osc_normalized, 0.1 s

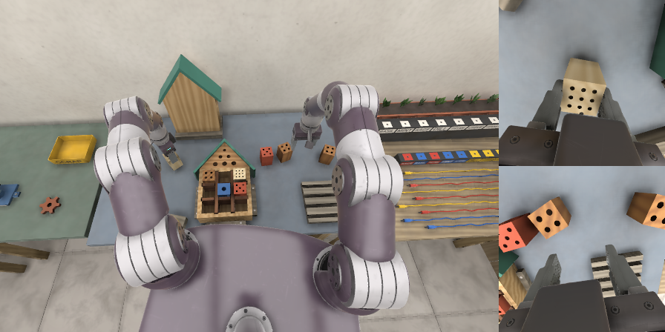R 558 -148 978, 0 0 -100, 17 -99 0, 65. L 494 406 906, 0 0 -100, -68 -73 0, 49. Base. Camera 11 9 1751, 49 5 -87, 11 -99 0

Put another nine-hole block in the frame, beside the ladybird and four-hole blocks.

[0.000, 0.000, 0.000, 0.000, 0.000, 0.000, -0.38, -0.002, 0.000, 0.122, 0.000, 0.000, 0.000, 0.20, 0.000, 0.000, 0.000]
